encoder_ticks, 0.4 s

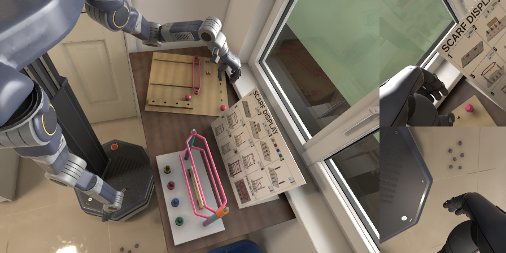R joints 70 0 -66 18 -14 -38 30, 66 -224 464, -81 11 -58, 50 -38 -78, 96, tips 15 -12 123, 21 106 124, 4 106 125, -13 107 122, -28 104 102. L joints 67 47 -66 105 34 -83 23, 507 320 989, 1 -1 -100, -99 -14 0, 31, tips 15 -24 124, 21 -70 126, 4 -70 125, -13 -70 122, -28 -72 109. Torso joints 635. Base. Camera 418 -371 1656, -1 53 -85, 97 22 12
2840,2052,1297,2248,1884,1613,2389,96,15,-12,123,21,106,124,4,106,125,-13,107,122,-28,104,102,2810,2585,1299,3240,2437,1102,2309,31,15,-24,124,21,-70,126,4,-70,125,-13,-70,122,-28,-72,109,635,0,0,2048

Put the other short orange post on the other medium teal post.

2835,2054,1292,2246,1894,1614,2392,96,15,-12,123,21,106,124,4,106,125,-13,107,122,-28,104,102,2903,2571,1318,3155,2418,1154,2271,31,15,-23,124,21,-70,126,4,-70,125,-13,-70,122,-27,-71,109,636,0,0,2048
